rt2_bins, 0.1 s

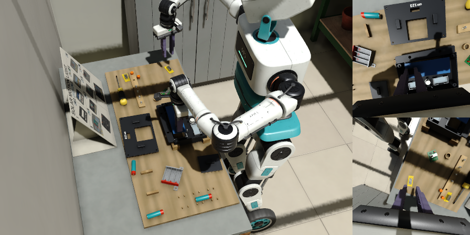R 388 -341 984, 0 0 -100, 94 33 0, 29. L 424 85 945, -1 -1 -100, 3 -100 1, 19. Base. Camera 665 1165 2312, -13 -63 -76, -98 20 0

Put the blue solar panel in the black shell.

0 128 128 128 128 128 128 196 128 127 120 128 128 128 255 128 128 128
